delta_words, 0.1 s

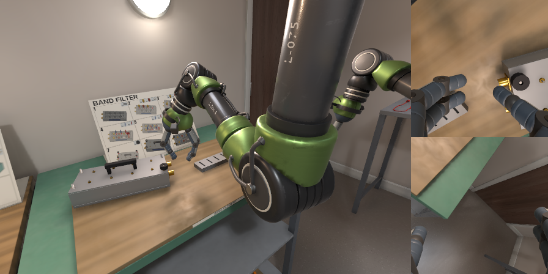R 403 258 673, -20 74 65, 20 -62 76, 126, tips 0 -75 146, 12 74 147, -12 74 147. L -92 284 551, 0 100 0, -100 0 8, 32, tips 0 25 146, 12 -24 146, -12 -24 146. Base. Camera 404, -2 38 92, 100 6 0

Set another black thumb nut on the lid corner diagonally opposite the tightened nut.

R right 0i500500500m500500500 L right 71 down 7 near 5 cw 1 close 1t500500500i500500500m500500500 B500500500
